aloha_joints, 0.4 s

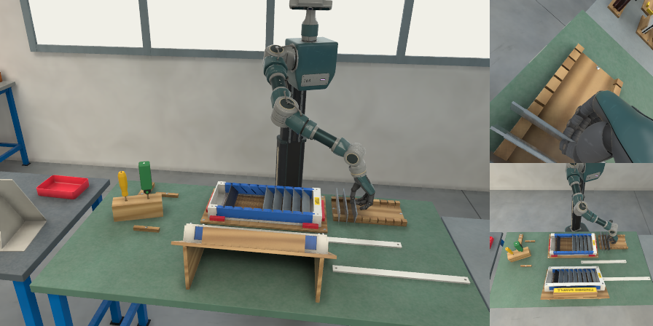R joints 64 13 -94 59 -101 53 159, 570 31 44, -13 -31 -94, 36 87 -34, 0, tips 15 32 125, 20 44 118, 5 45 117, -13 68 122, -28 70 109. Torso joints 880. Base. Camera 1876 -787 926, -87 23 -43, 26 97 0
[1.126, 0.219, -1.644, 1.022, -1.760, 0.922, 2.780, 0.00, 0.015, 0.032, 0.125, 0.020, 0.044, 0.118, 0.005, 0.045, 0.117, -0.013, 0.068, 0.122, -0.028, 0.070, 0.109, 0.880, 0.000, 0.000, 0.000]

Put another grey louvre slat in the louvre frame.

[1.145, 0.234, -1.642, 1.058, -1.760, 0.941, 2.800, 0.01, 0.018, 0.050, 0.119, 0.020, 0.037, 0.113, 0.005, 0.041, 0.113, -0.013, 0.068, 0.122, -0.028, 0.070, 0.109, 0.880, 0.000, 0.000, 0.000]
